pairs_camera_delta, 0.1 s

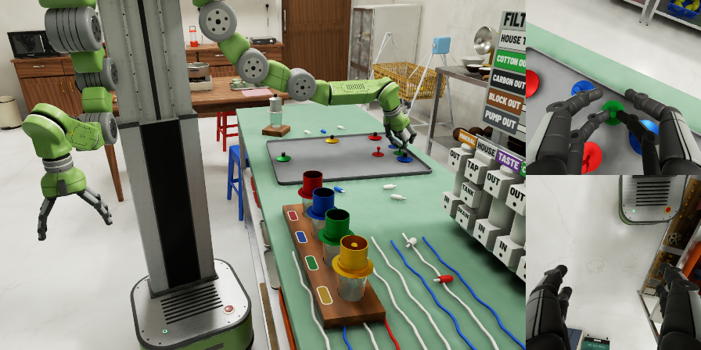R -456 120 936, 4 91 42, 92 -20 34, 126, tips 18 -74 147, 18 74 147, -18 74 147, -18 -74 147. L 538 -127 1476, 46 66 60, 53 34 -78, 30, tips 19 23 147, 18 -23 146, -18 -12 148, -18 11 148. Base. Camera 579, -4 -91 -42

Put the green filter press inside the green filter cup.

R: position x=+0 y=+0 z=+0 rotation rx=+0.0 ry=+0.0 rz=-0.1 | L: position x=+0 y=-6 z=-3 rotation rx=+0.0 ry=+0.1 rz=+0.0 grip=+1 index index_x=+0 index_y=+0 index_z=+0 middle middle_x=+0 middle_y=+18 middle_z=-8 ring ring_x=+0 ring_y=-17 ring_z=-8 | base forward=+0 left=+0 turn_left=+0.0
